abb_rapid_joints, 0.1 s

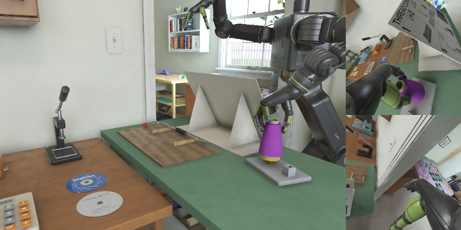R joints 97 29 -52 101 67 -115 57, 483 -128 469, 0 0 -100, 100 0 0, 96, tips 15 -12 123, 21 106 124, 4 106 125, -13 107 122, -28 104 102. L joints 95 124 -112 113 104 -43 -41, 248 511 129, 0 1 -100, -95 32 0, 42, tips 15 -17 125, 24 -74 125, 6 -75 125, -10 -43 56, -22 -42 51. Torso joints 468. Base. Camera 481 1294 361, 9 -97 -24, -100 -9 -1
T_ROB_R: MoveAbsJ [97.5,29.3,-51.7,100.6,66.8,-115.1,57.4], vmax, fine, tool0;
T_ROB_R: g_MoveTo 96.0;
T_ROB_R: Set_thumb [15.0,-11.9,123.1];
T_ROB_R: Set_index [21.1,105.6,124.2];
T_ROB_R: Set_middle [4.0,106.2,125.3];
T_ROB_R: Set_ring [-12.5,106.7,121.6];
T_ROB_R: Set_little [-28.1,104.3,102.2];
T_ROB_L: MoveAbsJ [94.6,124.3,-111.6,113.5,103.6,-43.4,-40.7], vmax, fine, tool0;
T_ROB_L: g_MoveTo 42.3;
T_ROB_L: Set_thumb [14.6,-17.2,124.5];
T_ROB_L: Set_index [23.7,-74.2,125.1];
T_ROB_L: Set_middle [6.0,-74.8,125.4];
T_ROB_L: Set_ring [-10.1,-43.4,55.6];
T_ROB_L: Set_little [-21.9,-41.9,50.7];
Set_torso [467.8];
Set_base [0.0,0.0,0.0];

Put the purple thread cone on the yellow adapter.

T_ROB_L: g_MoveTo 44.6;
T_ROB_L: Set_thumb [14.6,-14.8,124.6];
T_ROB_L: Set_index [24.1,-76.3,125.2];
T_ROB_L: Set_middle [6.0,-76.9,125.4];
T_ROB_L: Set_ring [-10.2,-43.6,55.4];
T_ROB_L: Set_little [-21.5,-41.9,50.7];
